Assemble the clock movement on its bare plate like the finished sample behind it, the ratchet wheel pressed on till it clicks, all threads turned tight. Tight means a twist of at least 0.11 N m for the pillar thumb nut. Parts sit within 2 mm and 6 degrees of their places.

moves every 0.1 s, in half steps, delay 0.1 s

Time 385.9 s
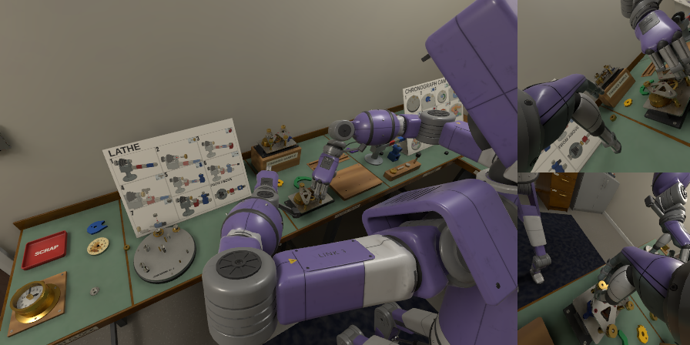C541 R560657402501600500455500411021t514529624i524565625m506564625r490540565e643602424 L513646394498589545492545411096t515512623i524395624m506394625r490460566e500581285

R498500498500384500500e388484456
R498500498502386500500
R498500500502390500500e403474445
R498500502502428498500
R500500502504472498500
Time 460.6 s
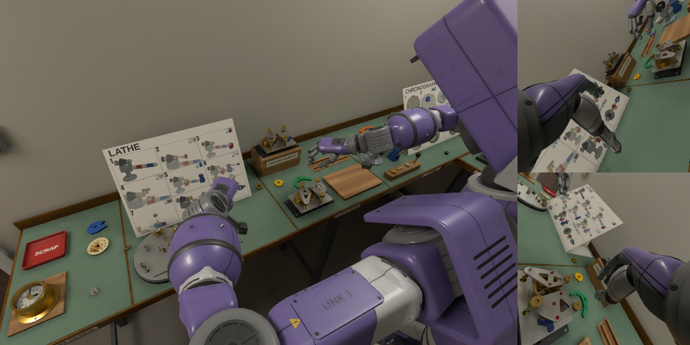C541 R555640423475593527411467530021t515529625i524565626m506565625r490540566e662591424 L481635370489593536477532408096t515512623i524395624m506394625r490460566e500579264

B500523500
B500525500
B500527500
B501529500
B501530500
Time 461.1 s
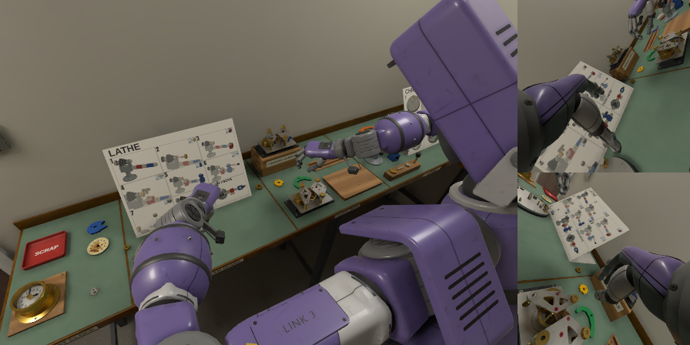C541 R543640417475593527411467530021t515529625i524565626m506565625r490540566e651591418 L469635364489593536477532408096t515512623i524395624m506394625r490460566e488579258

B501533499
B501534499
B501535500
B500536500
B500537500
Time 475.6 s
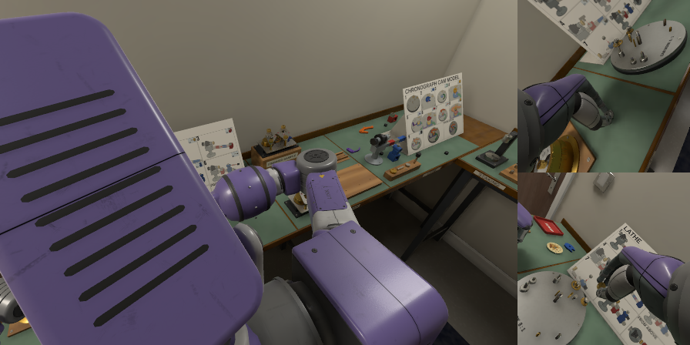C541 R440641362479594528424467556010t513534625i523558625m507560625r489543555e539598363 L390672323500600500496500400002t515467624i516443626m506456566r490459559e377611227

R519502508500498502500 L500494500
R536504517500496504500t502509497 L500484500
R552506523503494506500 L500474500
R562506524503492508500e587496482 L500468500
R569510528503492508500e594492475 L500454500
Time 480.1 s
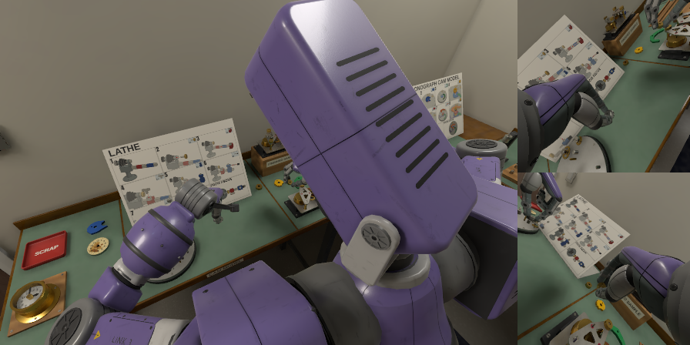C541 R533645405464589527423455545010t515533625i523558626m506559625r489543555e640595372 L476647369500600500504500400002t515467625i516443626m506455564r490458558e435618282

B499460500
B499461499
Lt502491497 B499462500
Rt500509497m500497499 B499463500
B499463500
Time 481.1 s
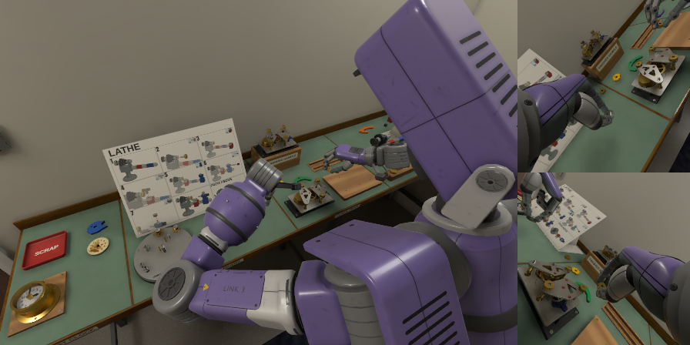C541 R570645423464589527423455545010t514533624i523558626m506559625r489543555e677595389 L512647386500600500503500400002t515466624i516443626m506455564r490458558e471618300

B499473500
B499475500
B499477499
B499479499
B500482500
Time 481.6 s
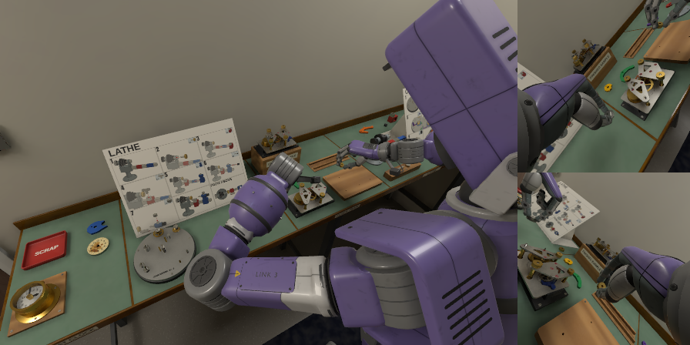C541 R582645428464589528423455545010t514533624i523558626m506559625r489543555e690595395 L525647392500600500503500400002t515466624i516443626m506455564r490458558e484618306

B500485500
B500487500
B500489500
B500492500
B499495500
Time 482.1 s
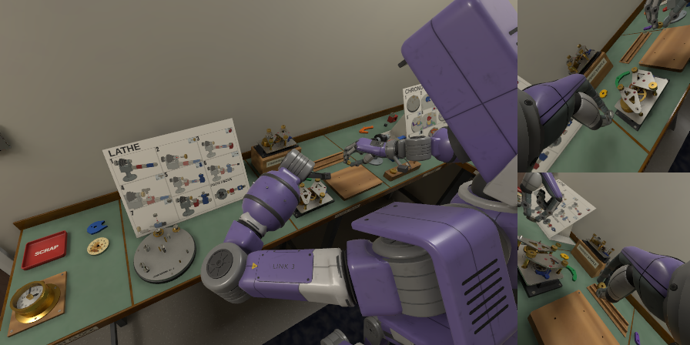C541 R589645432464589528423455545010t514533624i523558626m506559625r489543555e697595399 L531647396500600500503500400002t515466624i516443626m506455564r490458558e491618310

hold
hold
hold
hold
hold
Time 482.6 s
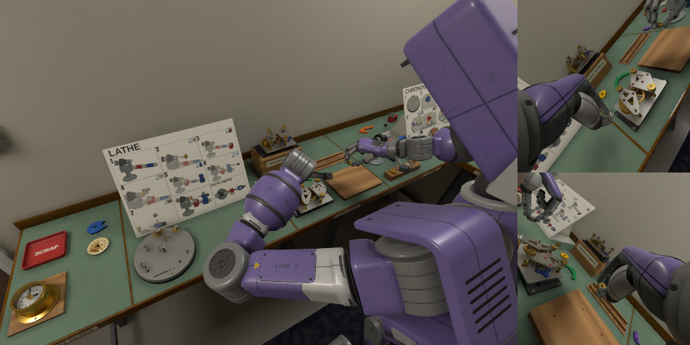C541 R590645432464589528423455545010t514533624i523558626m506559625r489543555e699595399 L532647396500600500503500400002t515466624i516443626m506455564r490458558e493618310

hold
hold
L520502518
L539504537500498500500
L550508544
L544512538500498500500
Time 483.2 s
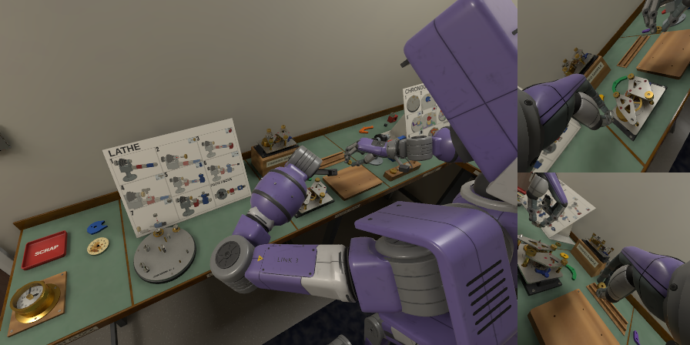C541 R590645432464589528423455545010t514533624i523558626m506559625r489543555e699595399 L537648401500600500504500400002t515466624i516443626m506455564r490458558e495620316

L528522524
L511530509
L502522502
hold
Rt502509498i500495498m500495498
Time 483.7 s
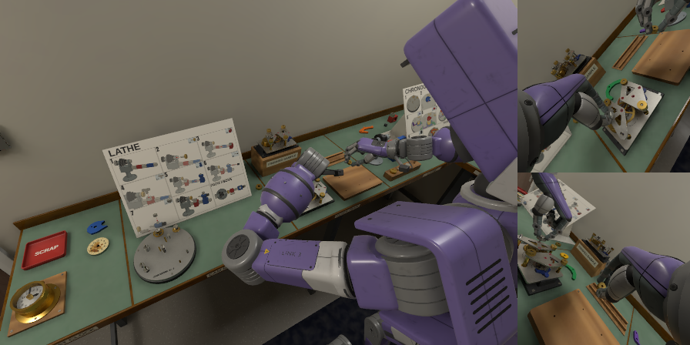C541 R590645432464589528423455545010t514533624i523558626m506559625r489543555e699595399 L542653405500600500505500400002t515466624i516443626m506455564r490458558e500625322

hold
hold
L498502498
L498506498
L498508500
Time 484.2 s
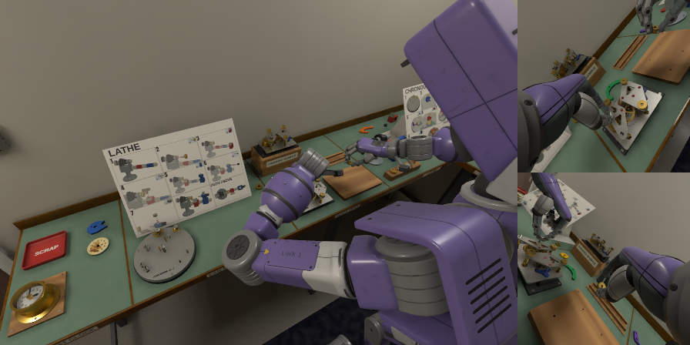C541 R590645432464589528423455545010t515533625i524558625m506559625r489543555e699595399 L542653405500600500505500400002t515466624i516443626m506455564r490458558e500625322

L498510500
L498510500
L500510500
L500506500
hold
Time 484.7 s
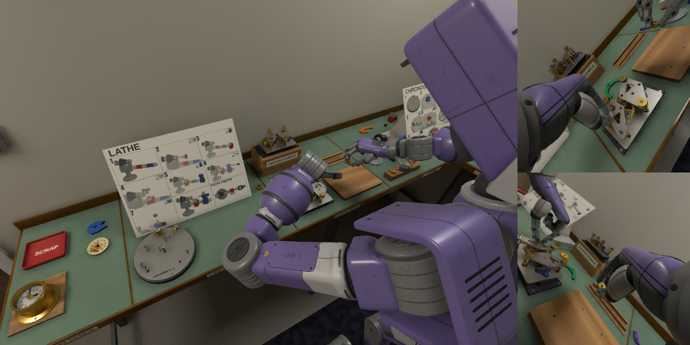C541 R590645432464589528423455545010t515533625i524558625m506559625r489543555e699595399 L542656405500600500505500400002t515466624i516443626m506455564r490458558e500626321

L500500500
hold
hold
L500504500t501488496i502511496r500499499
L500508500t501487496i502512496m500500499
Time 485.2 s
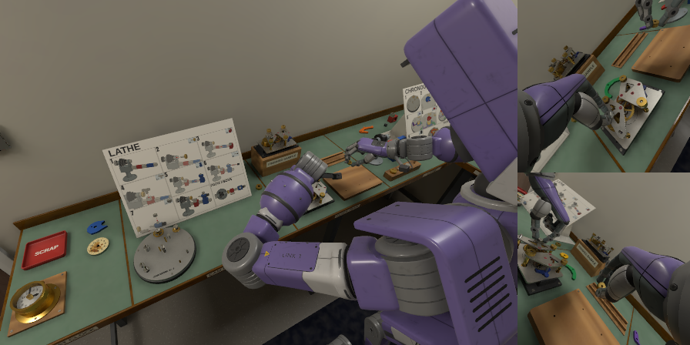C541 R590645432464589528423455545010t515533625i524558625m506559625r489543555e699595399 L542656405500600500505500400002t515466624i516443626m506455564r490458558e500626321

L500510500r500499498
L500514500
L500520498m500500499
L500524498
L500528498i502512496
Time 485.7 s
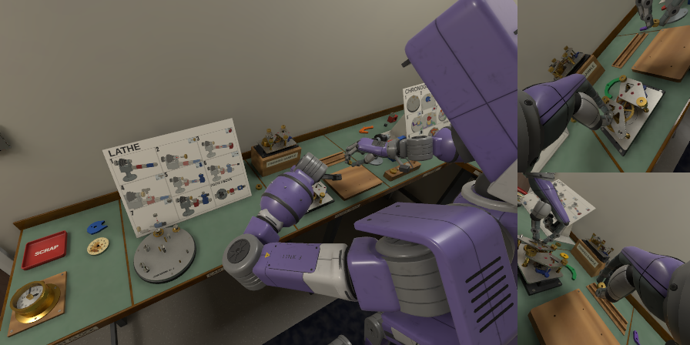C541 R590645432464589528423455545010t515533625i524558625m506559625r489543555e699595399 L542657405500600501505501400002t515467624i516444625m507455563r490457556e500626321

L500500502500500500500
L500500500498500500500
hold
hold
hold
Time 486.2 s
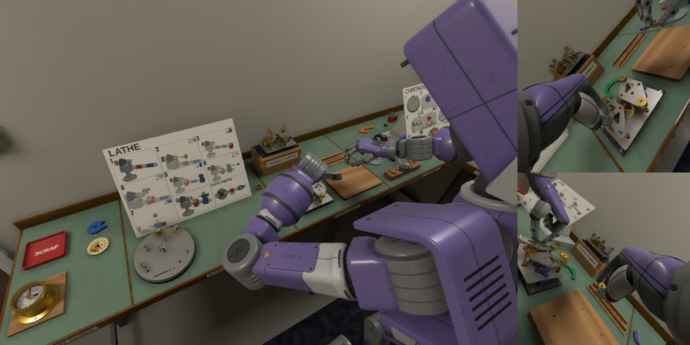C541 R590645432464589528423455545010t515533625i524558625m506559625r489543555e699595399 L542656405500600501505501400002t515467625i516444626m507455563r490457556e500626321

hold
L500500498498500500500
L500498498
L500496500
L500496500
L500496500
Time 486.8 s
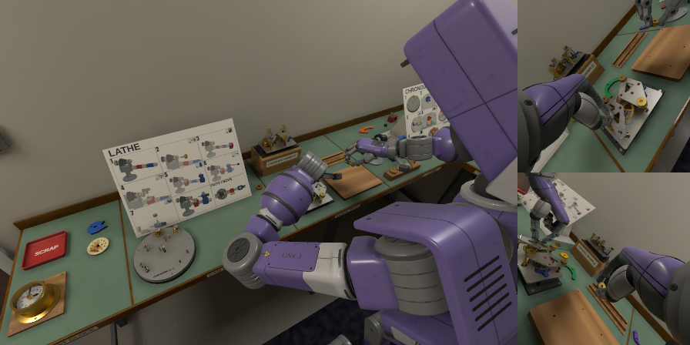C541 R590645432464589528423455545010t515533625i524558625m506559625r489543555e699595399 L542656405500600500505500400002t515466624i516444626m507455563r490457556e500626321

hold
Lt501496499i501505498
Lt501496499i501505498m500500501r500500501
Lt500503502i500498502m500501511r500503510
Lt500500501i500500501
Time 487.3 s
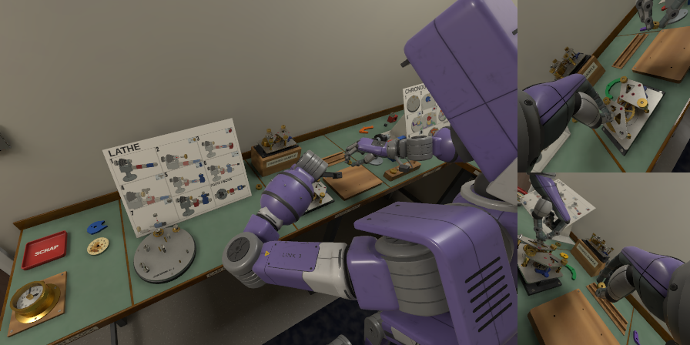C541 R590645432464589528423455545010t515533625i524558625m506559625r489543555e699595399 L542655405500600500505500400000t516460623i517449624m507455563r490457556e500626321

L500500500t500499501
Lt500497500
Lt500496500
R500500500 Lt500498499i500502499
L500500500t501493498i501507498m500500499r500500499
Lt501489496i502512496m500500497r500500497
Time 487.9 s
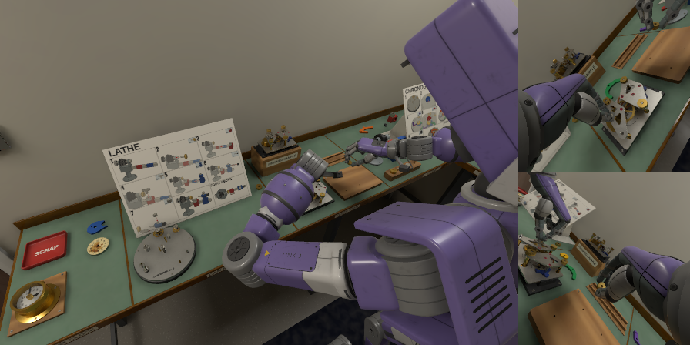C541 R590645432464589528423455545010t515533625i524558625m506559625r489543555e699595399 L542655405500600500505500400000t515460624i517448625m507456574r490460566e500626321

hold
Lt501489496m500500497r500500497
Lm500500497r500500497
Lt501493497i501507497m500500498r500500498
Lt500502499i499497500m500500501r500500502
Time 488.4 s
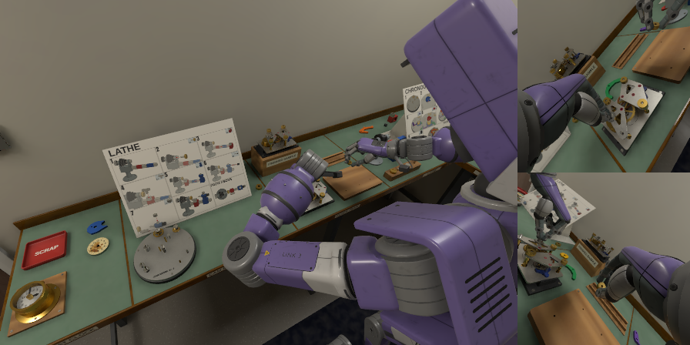C541 R590645432464589528423455545010t515533625i524558625m506559625r489543555e699595399 L542655405500600500505500400000t515459624i517449625m507456569r490460561e500626322

Lt500511500i498487501m500500505r500500505
Lt500513500i498484500
Li499488500
Lt500505500
hold
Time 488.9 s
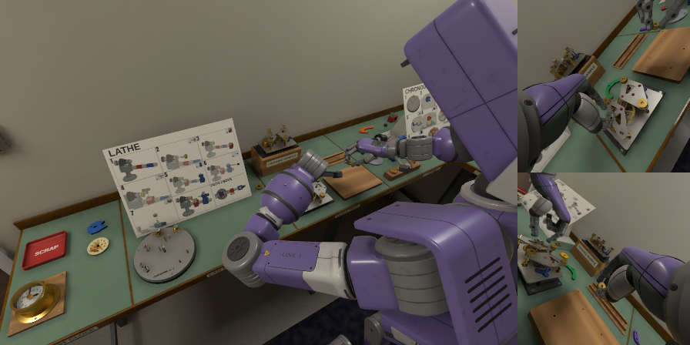C541 R590645432464589528423455545010t515533625i524558625m506559625r489543555e699595399 L542655405500600500505500400011t515472624i515435625m507456574r490460566e500626322

hold
Lt500499500
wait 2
L498480498
R496500496 L489462493502500500500
R478500482496504496500 L462466481512502501500
R455500466491508491500 L433480466520506502500
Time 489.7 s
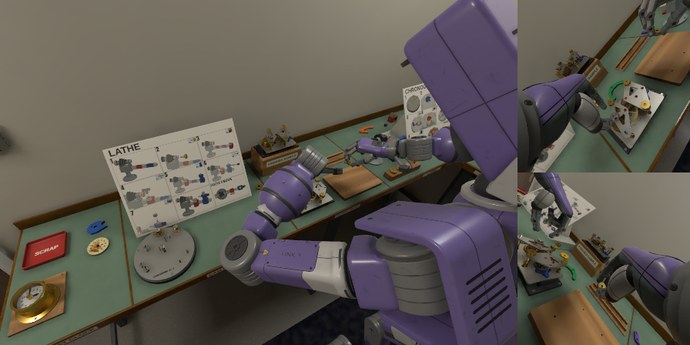C541 R589645431464589527423455545010t515533625i524558625m506559625r489543555e698595399 L540650404500600502504502400011t515472624i516435625m507456574r490460566e499624321

R431500448487512485500 L410490456526506502500
R420502437482514484500e393506562 L403494455528506501500
R415502431482516482500 L403496453528508503500
R415502431482516482500 L405494452528508503500
R411502430480516482500e346506534 L405492454528508503500
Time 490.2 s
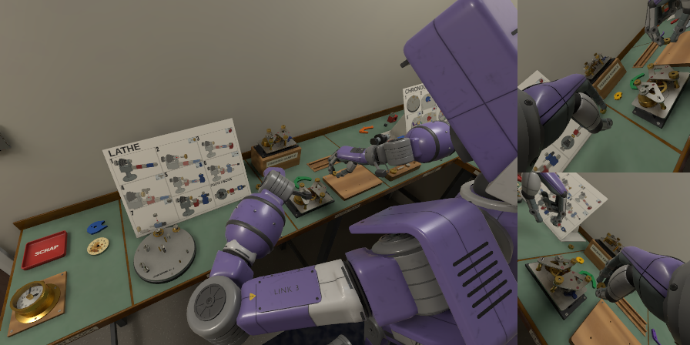C541 R570646415480596517424474560010t515533625i524558625m506559625r489543555e675597413 L516647393498596526498526403011t515472624i516434625m507456574r490460566e490615291

R411502432482516482500e345498520 L412494458526506502500
R416502435482516482500e352496504 L431496468522506502500
R422504439484514483500e369500490 L452498478516504501500
R439510453487512487500 L475498488
R459520468491508493500 L492500497502500500500
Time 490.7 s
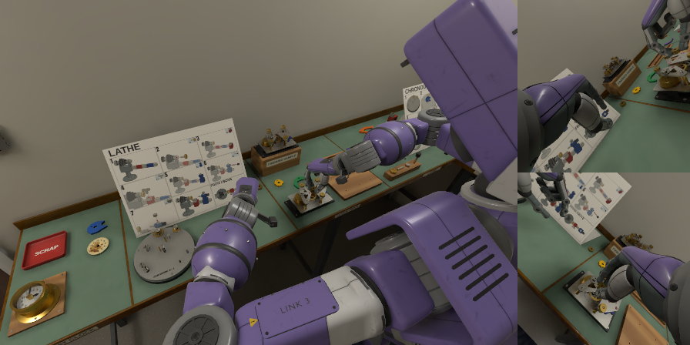C541 R549647397498600503431496573010t515533625i524558625m506559625r489543555e636598416 L497645385498590544493544411011t515472624i516435625m507456574r490460566e489596271

R481532486
R493536495500500500500
R502522500
R502508500
hold
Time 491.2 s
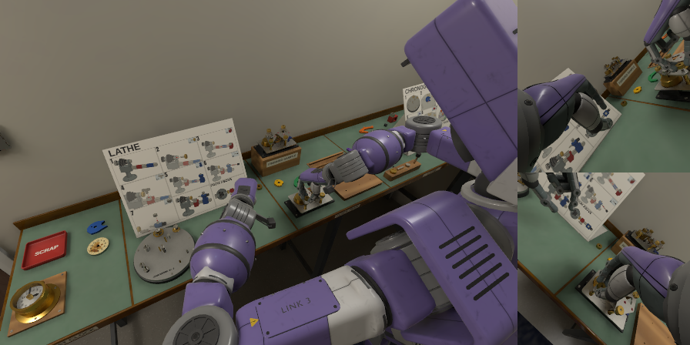C541 R545653394500600500433500574010t515533625i524558625m506559625r489543555e628602414 L497645385498589545492544411011t515472624i516434625m507456574r490460566e489595270

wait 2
R500502502
R500506502
R500510502
R500510500
R500508500
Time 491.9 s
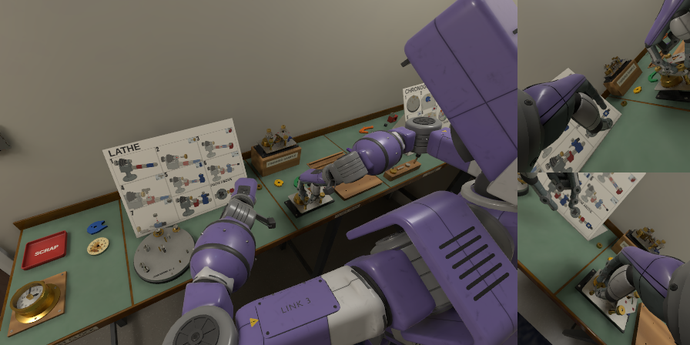C541 R545655395500600500433500574010t515533625i524558625m506559625r489543555e628603414 L497645385498589545493544411011t515472624i516434625m507456574r490460566e489595270

R500508500
R500508500
hold
hold
hold
R500502500500522500500t500513496i499494498m499495498e482500496
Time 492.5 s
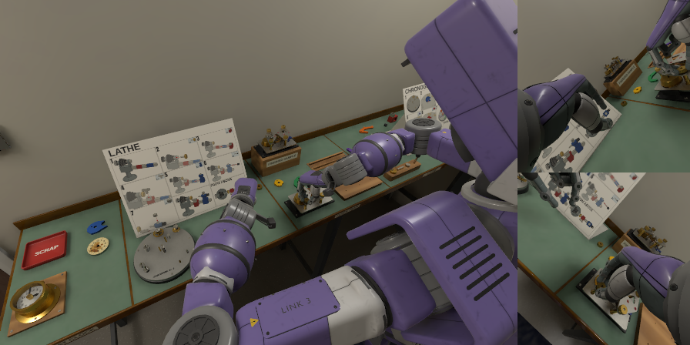C541 R545656395500600500433500574010t515533625i524558625m506558625r489543555e628604413 L497645385498589545492544411011t515472624i516434625m507456574r490460566e489595270

R502502500500542500500t500514496
R500502498500552498500t501514496i498494498
R500502500500548498500m500494498
R502502500500530500500
hold
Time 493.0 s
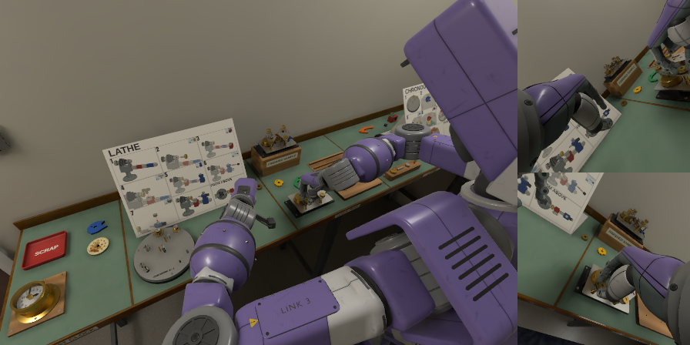C541 R545656394500600500464500593009t513534624i524558625m506558625r489543555e620607410 L497645385498589545493544411011t515472624i516434625m507456574r490460566e489595270

hold
R500502500500496500500t503509498i499494498m500496498
R500502500500486500500t501503499i500498499m500499499
R502502500500450500500t500499500i500501500m500501500e542480522
R502502500500410498500i500502500m500501500
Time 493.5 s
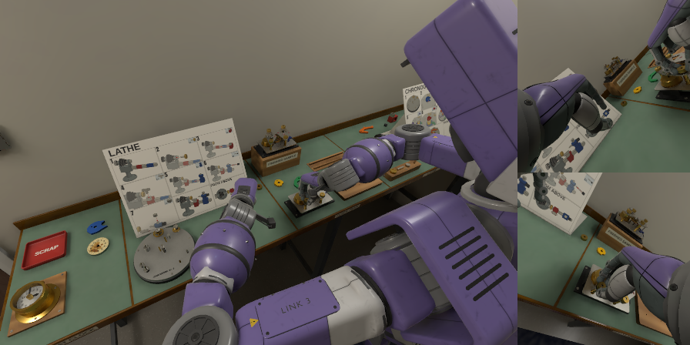C541 R545656394500600500458500591010t514534625i524558625m506559625r489543555e620607410 L497646385498589545493544411011t515472624i516434625m507456574r490460566e489595270

R502502500500388498500t499499500i500502500m500502500e587466532
R502500502498388500500t499498500i500502500m500503500
R502498500498396502500t500495500i499504500m500506501r500499502e562462516
R500498500498406502500t501496500i499504500m500506501r500499505e533450511
R500498502498412502500r501498508
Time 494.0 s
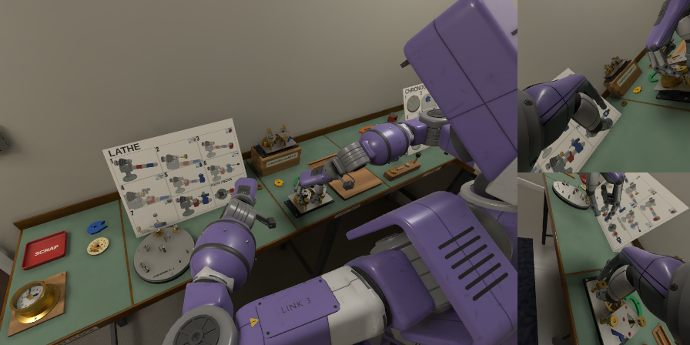C541 R546657394501600500402501519019t513530625i524564625m506563625r489542556e638598417 L497645385498589545492544411011t515472624i516434625m507456574r490460566e489595270

R498500504498418502500i500501500m501504501r501498507
R498500504498424502500t501500500m501501500r500499505
R496498502500422500500m501499500r500500503e479530494
R498498500500414500500r500500502e465558487
R498500498498404500500m500499500
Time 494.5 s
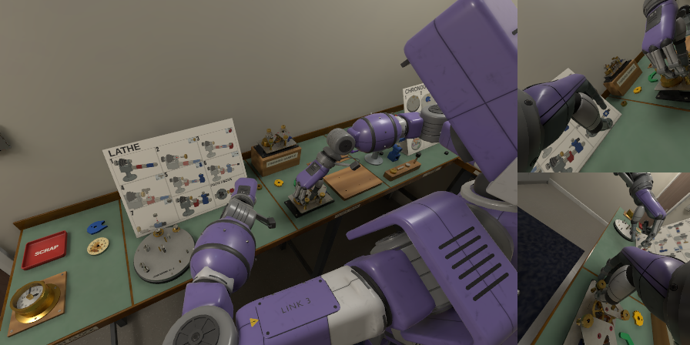C541 R546657395501600501415501447022t515528625i524565625m507566626r490540565e638595417 L497645385498589545492544411011t515472624i516434625m507456574r490460566e489595270

R500500500498398500500
R498500500500390502500
R498500500500388502500 L500500498
R498500498502388500500e385476450
R498500498502388500500
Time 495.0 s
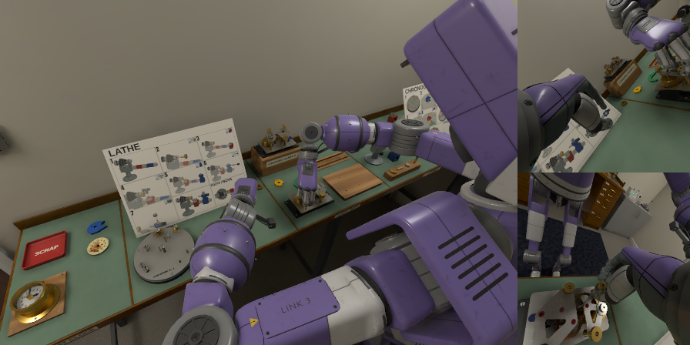C541 R546657395499600499497499400022t515529625i524565625m507565626r490540566e616603410 L497645385498590545493544411011t515472624i516435625m507456574r490460566e489595270

R498500500504392500500
R498500502504432498500
R500500504504476498500
hold
R500500502
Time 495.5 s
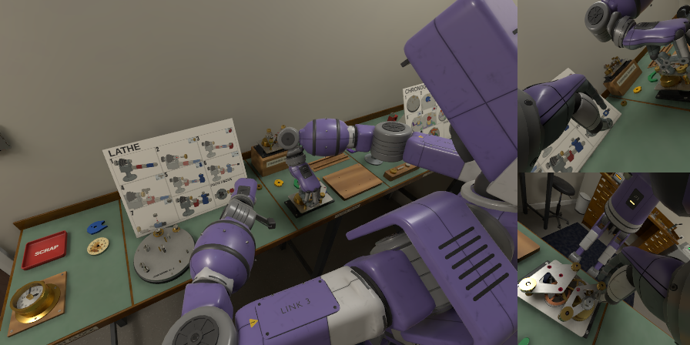C541 R545657395500600499556499417022t515529625i524565625m507565626r490540566e597599398 L497646385498589545493544411011t515472624i516434625m507456574r490460566e489595270

hold
Rt500503500i500497500m500496500
Rt500506500i500495500m500494500
Ri500495500m500494500
Rt500506500i500495500m500494500
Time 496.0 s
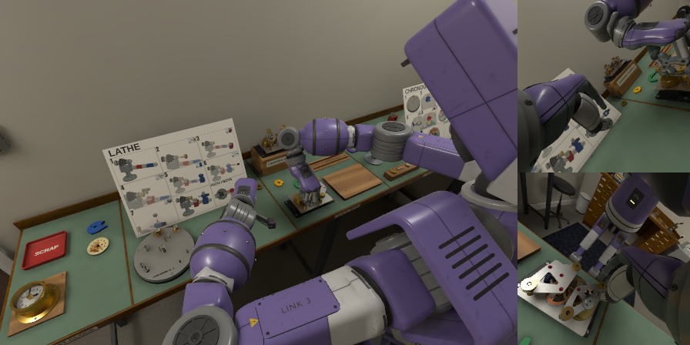C541 R545656395500600500556500417015t515532625i524562626m507562626r490540566e597599398 L497645385498589545493544411011t515472624i516434625m507456574r490460566e489595270

Rt500505500i500494500m500499499
Rt500504498i500498499m499497498
Rt501511496i499496498m499494497r500500498
Rt501513495i499495497m499492497r500500497
R500500500500508500500t501512496
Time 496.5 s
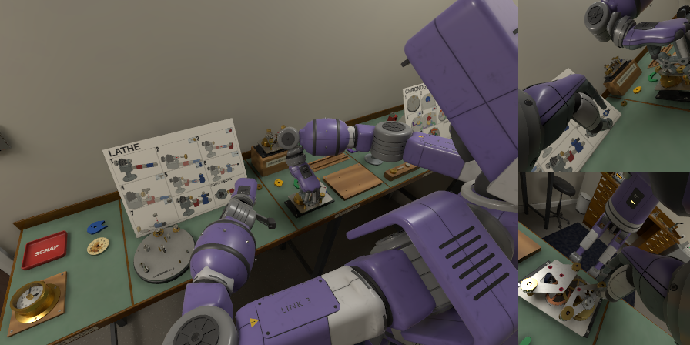C541 R545657395500600500556500417010t515535624i524560625m506560626r490540565e597598398 L497645385498589545493544411011t515472624i516434625m507456574r490460566e489595270

R500500500500546500500i499494498r500500497e537500531
R502502500500588500500r500500497
R502500502500610500500t501512496e604512563
R502500500500614502500t501514495i498493498m500493497r500500497
R502500500500616502500t502515495i498492498m500492497e617502550
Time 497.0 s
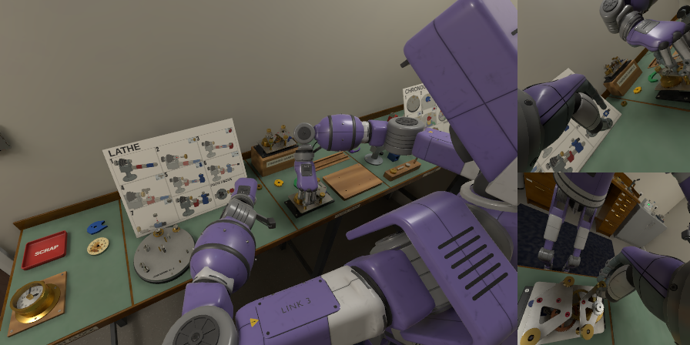C541 R545657395501600501495501400009t515535624i524560625m506559626r490540561e611600407 L497645385498589545492544411011t515472624i516434625m507456574r490460566e489595270

R502500500498614502500t502516494i498492497m500491496r500501497
R500500500498602502500
R500500500498594502500i498491497r500501498e566472518
R500500500500588502500
R500498498500582500500e531468507
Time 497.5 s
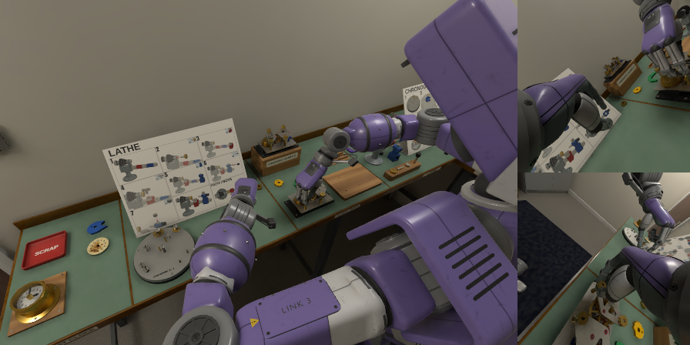C541 R546657395501600500415501447008t514536624i524560625m506558625r490541557e636597416 L497645385498589545492544411011t515472624i516434625m507456574r490460566e489595270

R500500498498578500500t503516495m500493497r500501499
R500500498498576500500
R500500498500584500500
R500500498500588500500
R498500498500596500500
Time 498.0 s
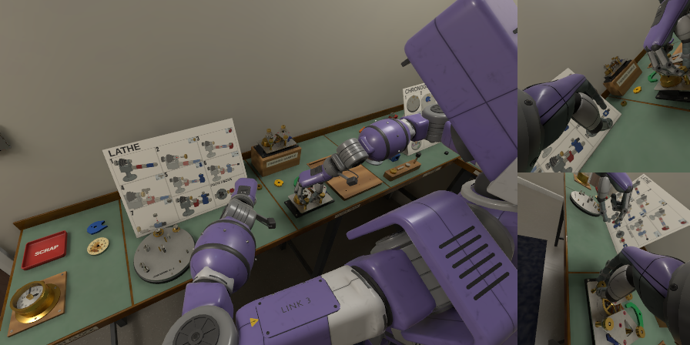C541 R546657395501600500402501519009t514535624i524559625m506559625r490542556e640594417 L497646385498589545493544411011t515472624i516434625m507456574r490460566e489595270

R498500498502608500500
R498500500502612500500e413534474
R498500500502612500500
R498498500502580498500
R498498500502534498500
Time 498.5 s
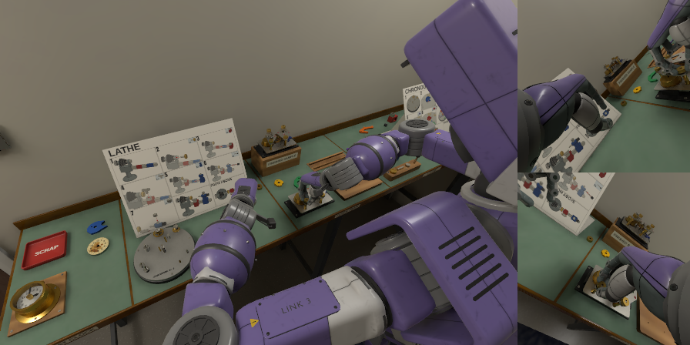C541 R546657394499600500459500591009t514535624i524559625m506559625r490542556e623604412 L497645385498589545493544411011t515472624i516434625m507456574r490460566e489595270

hold
hold
R500500500500498498500t504515495i498493497m500494497r500501500
R500500500500488498500t502506498i499497499m500497499
R500500502500450498500t500499500i500501500m500501500r500499500e542478520
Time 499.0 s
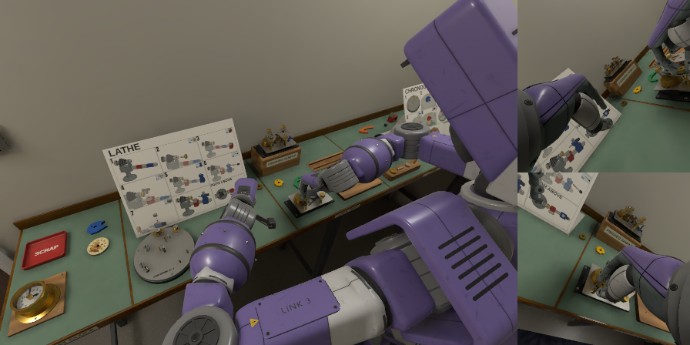C541 R546657394500600500464500593009t514535624i524559625m506559625r490543556e619606410 L497645385498589545493544411011t515472624i516434625m507456574r490460566e489595270

R500500502498410500500m500501500r500499500
R502500500498390500500t499499500i500502500m500502500e587466530
R502502500500390500500t499499500i500502500m500502500
R502500500498398500500t499496500i500505500m500505500
R502500500498408500500t500496500r500499505e531452511
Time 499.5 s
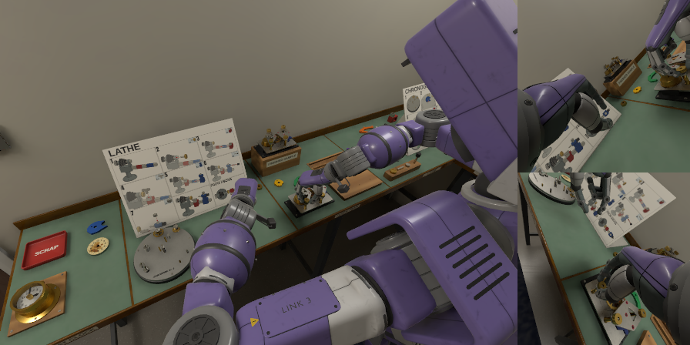C541 R546657394501600500406501535015t514532625i524561625m506561626r490542556e636599416 L497646385498589545492544411011t515472624i516434625m507456574r490460566e489595270

R500500502498414500500t501497500i500503500r500498507
R498500504498422500500r500499508
R498500504498428500500r500499505
R498500502500426500500r500500503
R498500500500418500500r500500502e471554489
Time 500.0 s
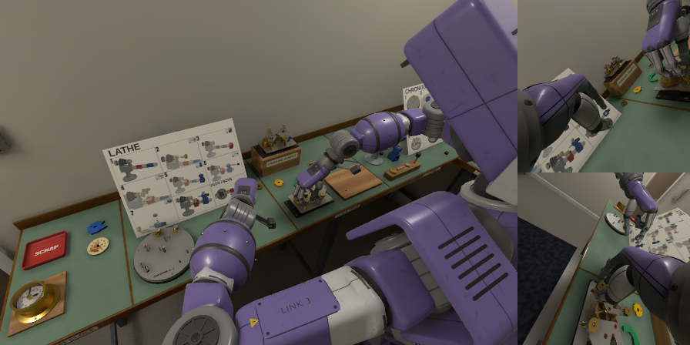C541 R546657395501600500408501461022t515529625i524565625m506565626r490540564e638591418 L497645385498589545493544411011t515472624i516434625m507456574r490460566e489595270

R500500500498410500500
R500502500498400500500
R498500500500392500500
R498500498500388500500e392496462
R498500498500384500500
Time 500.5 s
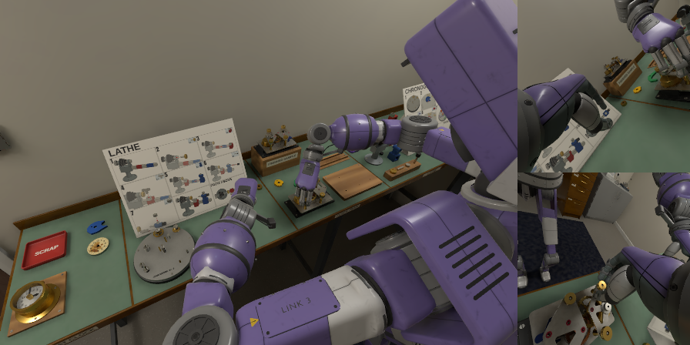C541 R545657395500600499473499404022t515529625i524565625m506565626r490540566e623601413 L497645385498590545493544411011t515472624i516434625m507456574r490460566e489595270

R498500502502388500500
R498500500502390500500
R500500500502424500500
R500500502504470498500
hold
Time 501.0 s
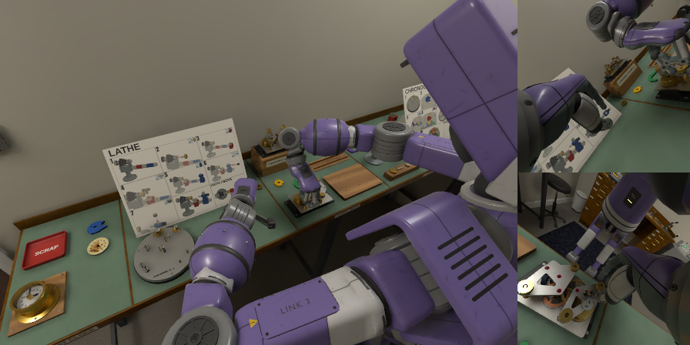C541 R545657394500600498555499417022t515529625i524565625m506565626r490540566e598599399 L497645385498589545493544411011t515472624i516434625m507456574r490460566e489595270

hold
hold
hold
Rt500505500i500496500m500495500
Rt500506500i500495500m500494500
